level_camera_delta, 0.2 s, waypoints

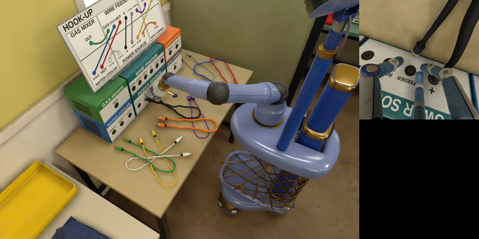R -185 1041 1074, -40 82 42, -73 0 -69, 28, tips 0 -43 147, 10 6 146, -10 6 146. Base. Camera 1911, -3 76 64, 100 4 0

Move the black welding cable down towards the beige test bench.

R503540499500500500501t500499500i500500500m500501500 B500500500
